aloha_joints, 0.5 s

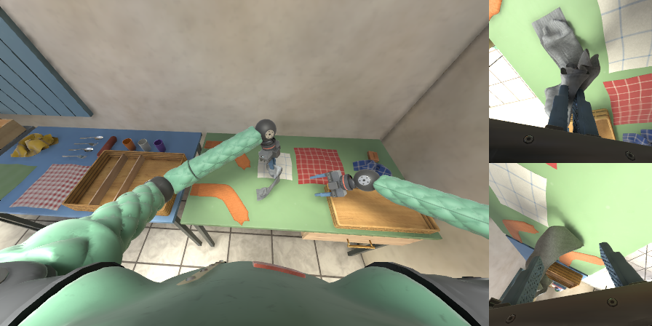R joints 2 77 -38 121 96 -31 79, 533 -350 968, 27 66 -70, -80 -24 -54, 75. L joints 42 14 -60 103 61 -99 125, 618 -144 1020, -18 -25 -95, 80 -60 0, 8. Torso joints 916. Base. Head 0 52. Camera 137 -7 1668, 61 0 -79, 0 -100 0
[0.734, 0.253, -1.048, 1.794, 1.058, -1.726, 2.173, 0.07, 0.041, 1.336, -0.658, 2.105, 1.668, -0.543, 1.375, 0.68, 0.916, 0.000, 0.000, 0.000, 0.000, 0.907]

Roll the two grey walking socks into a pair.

[0.734, 0.252, -1.048, 1.794, 1.058, -1.726, 2.175, 0.06, 0.097, 1.273, -0.784, 2.177, 1.933, -0.179, 1.862, 0.68, 0.916, 0.000, 0.000, 0.000, 0.000, 0.907]
